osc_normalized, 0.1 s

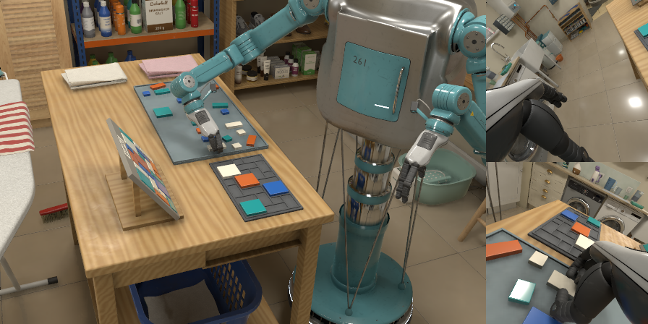R 359 -368 857, -26 15 -95, 50 86 0, 12, tips 18 26 106, 18 63 108, 6 44 74. L 361 252 1006, -3 0 -100, -100 0 3, 96, tips 15 12 123, 21 -106 124, 4 -106 125. Base. Camera 1524 619 1782, -67 -51 -54, -62 78 3

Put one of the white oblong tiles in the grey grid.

[-0.001, -0.001, 0.043, 0.000, 0.000, 0.000, 1.00, 0.000, 0.000, 0.000, 0.000, 0.000, 0.000, 0.000, 0.000, 0.000, 0.000, 0.000, 0.000, 0.000, 0.000, 0.000, -1.00, 0.000, 0.000, 0.000, 0.000, 0.000, 0.000, 0.000, 0.000, 0.000, 0.000, 0.000, 0.000]
